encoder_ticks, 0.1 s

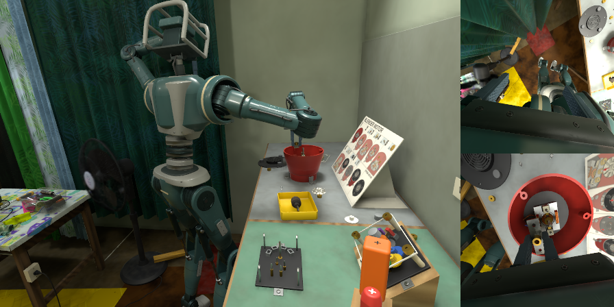R joints 52 61 -50 112 -105 101 9, 417 -300 178, 1 0 -100, 56 -83 0, 22. L joints 6 131 41 114 -31 104 -133, 247 252 523, 0 0 -100, 0 -100 0, 110. Torso joints 470. Base. Camera -627 -983 541, 64 70 -30, 72 -69 -8
2636,2738,1476,3324,854,3193,2156,22,2116,3542,2515,3350,1698,3234,531,110,470,0,0,2048

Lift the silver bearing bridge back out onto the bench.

2598,2750,1468,3441,852,3187,2259,18,2115,3542,2515,3350,1698,3234,531,110,470,0,0,2048
